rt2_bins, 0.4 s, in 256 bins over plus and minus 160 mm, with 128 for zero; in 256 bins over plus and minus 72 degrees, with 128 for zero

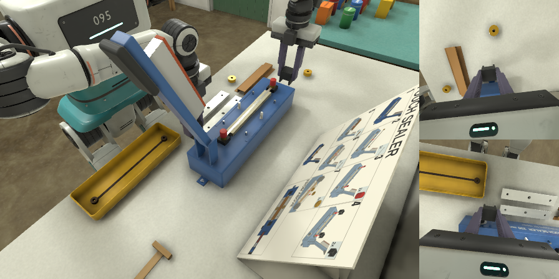R 406 26 864, 0 0 -100, -7 100 0, 37. L 479 392 863, 0 0 -100, 100 8 0, 37. Camera 804 -300 1385, -48 46 -75, 74 67 -6

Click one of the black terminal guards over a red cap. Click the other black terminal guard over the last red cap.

0 144 129 171 128 128 91 254 129 113 159 128 128 128 200
